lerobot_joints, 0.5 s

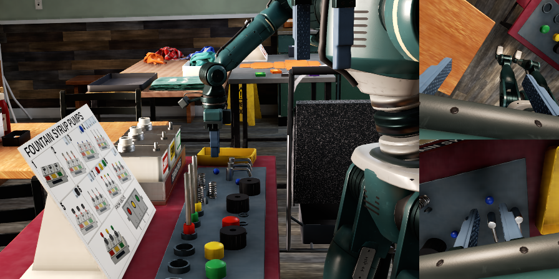R joints 71 104 -110 108 81 -52 27, 229 -527 67, 0 0 -100, -34 -94 0, 31. L joints -4 113 26 121 121 -95 38, 321 340 410, 0 0 -100, 0 -100 0, 110. Torso joints 483. Base. Camera 679 1116 499, -25 -94 -23, -96 26 -3
{"right_j1.pos": 71.0, "right_j2.pos": 103.8, "right_j3.pos": -110.5, "right_j4.pos": 108.2, "right_j5.pos": 80.8, "right_j6.pos": -51.8, "right_j7.pos": 27.0, "right_grip.pos": 28, "left_j1.pos": -4.0, "left_j2.pos": 112.8, "left_j3.pos": 26.0, "left_j4.pos": 120.8, "left_j5.pos": 120.6, "left_j6.pos": -95.4, "left_j7.pos": 38.4, "left_grip.pos": 100, "t1.pos": 483.2, "forward.pos": 0.0, "left.pos": 0.0, "turn_left.pos": 0.0}

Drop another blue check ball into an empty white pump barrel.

{"right_j1.pos": 70.0, "right_j2.pos": 102.2, "right_j3.pos": -112.0, "right_j4.pos": 106.9, "right_j5.pos": 80.3, "right_j6.pos": -49.2, "right_j7.pos": 27.7, "right_grip.pos": 28, "left_j1.pos": -4.1, "left_j2.pos": 112.8, "left_j3.pos": 26.1, "left_j4.pos": 120.8, "left_j5.pos": 120.6, "left_j6.pos": -95.4, "left_j7.pos": 38.4, "left_grip.pos": 100, "t1.pos": 483.2, "forward.pos": -0.2, "left.pos": -0.1, "turn_left.pos": 0.0}
